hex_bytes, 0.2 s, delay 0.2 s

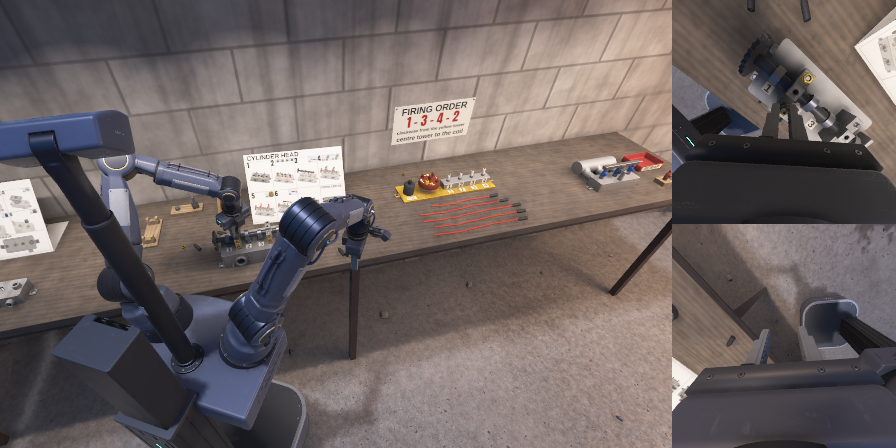R 51 852 746, 0 100 0, -27 0 -96, 40. L -389 884 920, -16 98 13, 65 0 76, 12. Base. Camera 1037, -1 68 73, 100 2 0

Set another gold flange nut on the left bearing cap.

800800800800800800A3F80680B8347F68157E0FFE800800800
